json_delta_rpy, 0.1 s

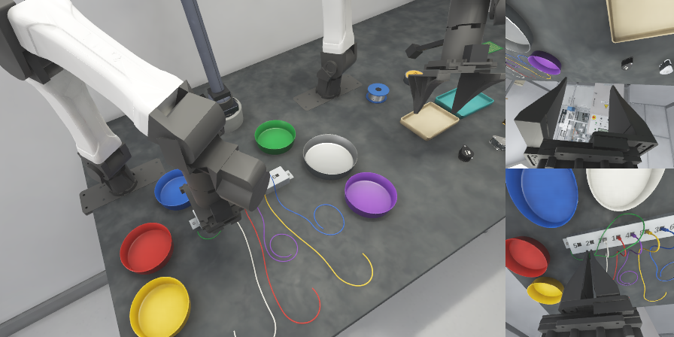R 256 -142 62, -7 0 -100, 1 100 0, 4. L 338 341 113, 46 -32 -83, 47 88 -8, 75. Camera 586 -179 539, -58 24 -78, 48 87 -9

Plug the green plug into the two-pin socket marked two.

{"right": {"grip": 0.00}, "left": {"position": {"x": 0.1, "y": -0.9, "z": -0.1}}}
